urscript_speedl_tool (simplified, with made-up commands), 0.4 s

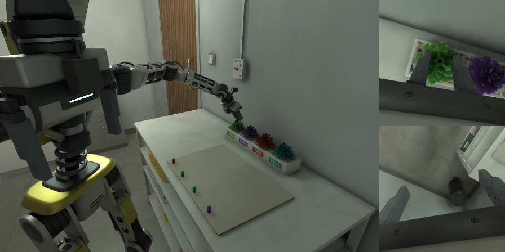R -152 133 247, 0 100 0, 38 0 92, 110. L 258 445 1086, 51 81 29, 50 0 -87, 33. Base. Camera 583, -2 41 91, 100 5 0

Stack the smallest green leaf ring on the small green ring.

right: speedl(in_tool([0.000, 0.000, 0.000, 0.00, 0.00, 0.00]), a=5)
right: rq_move(0)
left: speedl(in_tool([-0.023, 0.000, 0.032, 0.00, 0.00, 0.00]), a=5)
left: rq_move(189)
set_base([0.000, 0.000, 0.000])
